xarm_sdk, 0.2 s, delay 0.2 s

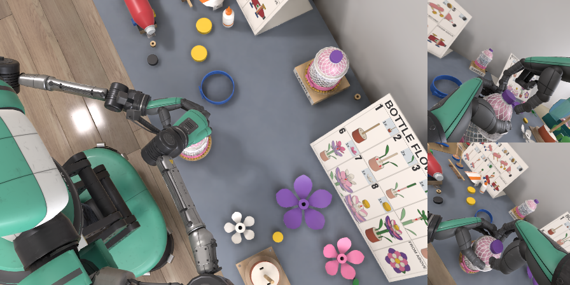R 450 -35 166, -2 -1 -100, 97 26 -2, 42, tips 15 18 124, 24 75 125, 6 76 125, -10 40 66, -22 39 59. L 454 -33 129, 9 -98 -18, -99 -7 -10, 63, tips 16 -5 125, 21 -80 125, 5 -85 126, -13 -91 122, -27 -86 109. Base. Camera 360 -287 1370, 10 16 -98, 84 -54 0
right.set_servo_cartesian([450.2, -34.7, 166.4, -178.6, 0.3, 105.0])
right.set_gripper_position(373)
right.move_thumb(14.8, 18.2, 124.3)
right.move_index(23.7, 75.1, 125.1)
right.move_middle(6.4, 75.6, 125.2)
right.move_ring(-9.6, 40.4, 65.6)
right.move_little(-21.5, 39.5, 59.1)
left.set_servo_cartesian([453.8, -32.9, 129.0, -150.7, -78.2, -114.7])
left.set_gripper_position(555)
left.move_thumb(15.6, -4.8, 124.7)
left.move_index(21.3, -80.0, 125.4)
left.move_middle(4.6, -85.0, 125.6)
left.move_ring(-12.7, -90.6, 121.6)
left.move_little(-27.3, -85.8, 109.0)
base.move(0.0, 0.0, 0.0)

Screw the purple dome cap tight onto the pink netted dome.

right.set_servo_cartesian([451.9, -36.1, 166.8, -179.7, -0.5, 148.1])
right.set_gripper_position(378)
right.move_thumb(14.6, 18.0, 124.3)
right.move_index(24.2, 75.8, 125.6)
right.move_middle(6.4, 75.9, 125.3)
right.move_ring(-9.6, 40.4, 65.7)
right.move_little(-21.5, 39.6, 59.2)
left.set_servo_cartesian([453.9, -32.7, 128.9, -151.3, -78.4, -114.1])
left.set_gripper_position(424)
left.move_thumb(14.7, -26.4, 123.5)
left.move_index(20.8, -73.7, 125.1)
left.move_middle(4.4, -78.8, 124.2)
left.move_ring(-12.6, -87.3, 121.7)
left.move_little(-26.8, -84.3, 109.2)
base.move(-0.1, 0.2, 0.0)
